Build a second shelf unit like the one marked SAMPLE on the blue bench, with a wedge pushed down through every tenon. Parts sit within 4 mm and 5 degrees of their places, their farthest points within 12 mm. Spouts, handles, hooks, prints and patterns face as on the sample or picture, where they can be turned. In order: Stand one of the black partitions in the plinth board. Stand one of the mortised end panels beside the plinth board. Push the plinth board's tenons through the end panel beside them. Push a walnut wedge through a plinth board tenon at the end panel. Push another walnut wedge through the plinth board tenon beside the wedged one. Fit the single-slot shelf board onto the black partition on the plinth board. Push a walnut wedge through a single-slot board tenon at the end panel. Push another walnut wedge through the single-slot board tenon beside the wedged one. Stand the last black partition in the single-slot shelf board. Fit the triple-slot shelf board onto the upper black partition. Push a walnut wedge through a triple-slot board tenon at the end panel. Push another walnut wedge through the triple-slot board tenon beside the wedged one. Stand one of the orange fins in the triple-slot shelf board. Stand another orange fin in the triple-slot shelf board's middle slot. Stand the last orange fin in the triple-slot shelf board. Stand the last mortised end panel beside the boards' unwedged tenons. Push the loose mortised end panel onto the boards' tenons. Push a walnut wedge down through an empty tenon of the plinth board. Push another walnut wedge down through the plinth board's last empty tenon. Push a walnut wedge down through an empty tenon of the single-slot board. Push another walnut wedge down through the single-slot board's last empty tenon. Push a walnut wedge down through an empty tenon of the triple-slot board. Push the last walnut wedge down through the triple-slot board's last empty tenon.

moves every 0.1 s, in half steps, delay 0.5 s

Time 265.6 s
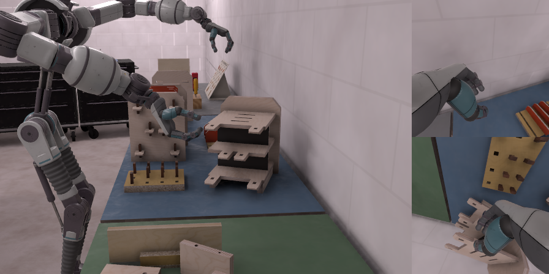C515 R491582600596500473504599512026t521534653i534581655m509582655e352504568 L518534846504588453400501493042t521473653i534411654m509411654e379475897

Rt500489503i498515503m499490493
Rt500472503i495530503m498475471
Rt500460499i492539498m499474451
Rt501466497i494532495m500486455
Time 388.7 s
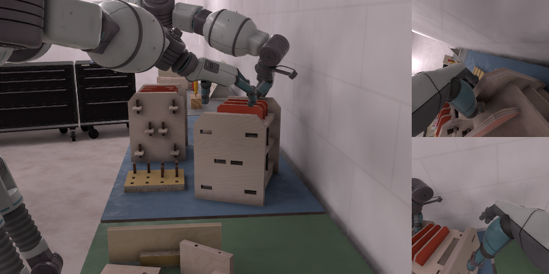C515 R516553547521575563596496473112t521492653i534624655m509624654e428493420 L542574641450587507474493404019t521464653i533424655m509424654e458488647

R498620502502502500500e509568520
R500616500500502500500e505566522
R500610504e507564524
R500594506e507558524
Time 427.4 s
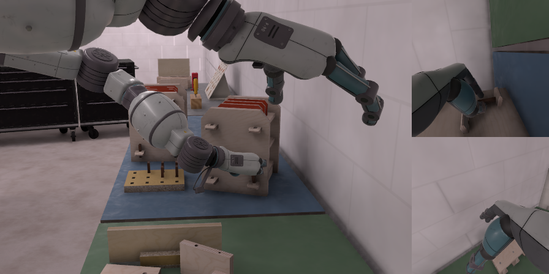C515 R544525397543572555578501438119t521486652i534629654m509630655e393486339 L539614573534544583406515531005t521464654i524431656m509446593e414534592

Lm500500496
L502502498m500500496
L504502498m500500496
L506502496e507496490
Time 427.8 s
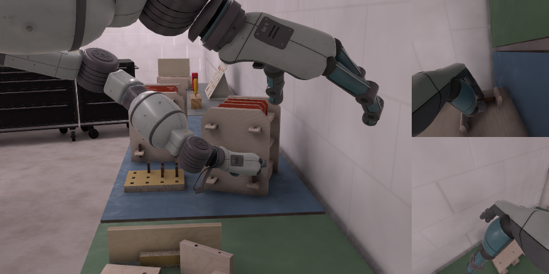C515 R544525397543572555578501438119t521486652i534629654m509630655e393486339 L539615573534544583406515531000t521459653i525435654m509446590e413534593

L506504496m500500496
hold
Lm500499497
hold
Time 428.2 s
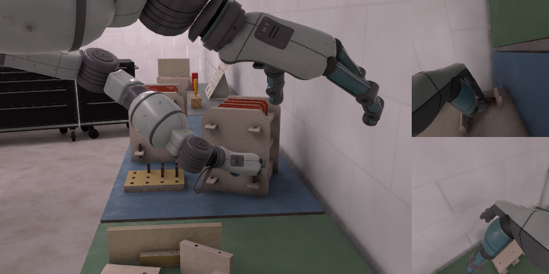C515 R544525397543572555578501438119t521486652i534629654m509630655e393486339 L539615573534544583406515531000t521459653i525435654m509446585e414534592

hold
Lt502491498i501507497
L502502500t500498499i500502499
Lt500501500i500499500
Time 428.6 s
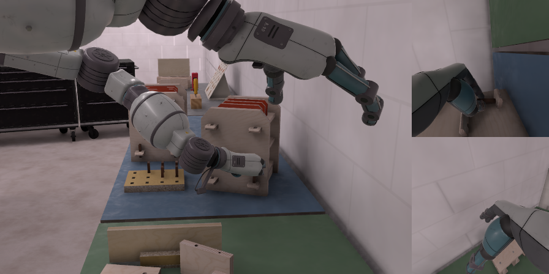C515 R544525397543572555578501438119t521486652i534629654m509630655e393486339 L540615573534544583406515531000t520459653i525435654m509446581e414534591

hold
Lt501501500i500499500
Li500499500
Lt501503500i500496500
Lt502507500i499490500m500501505
Li498489500
Lt501502500m500502506
Lt500498500m500500507
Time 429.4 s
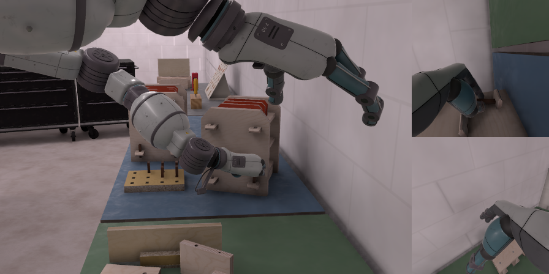C515 R544525397543572555578501438119t521486652i534629654m509630655e393486339 L541615572534544583406515531002t519462653i525433654m509445579e415534591

hold
L498496500t501496500i500501500m500499506
L492486498t500495500i500503500
L490474495500498500500t500495500
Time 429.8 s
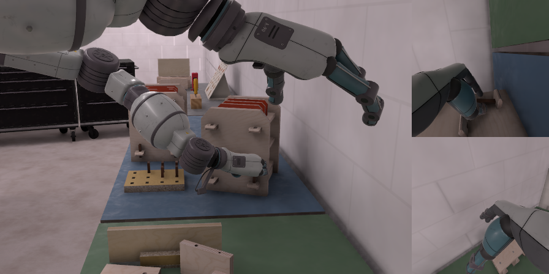C515 R544525397543572555578501438119t521486652i534629654m509630655e393486339 L541615573534544583406515531012t521468653i524424654m509446584e415534591

L494468496500492500500t500499500i500501500
L498470498500490500500t501495499i501504499m500500499
L500482498500490500500t500499500i500500501m499500500
L500494498500492500500t500497501i500503501
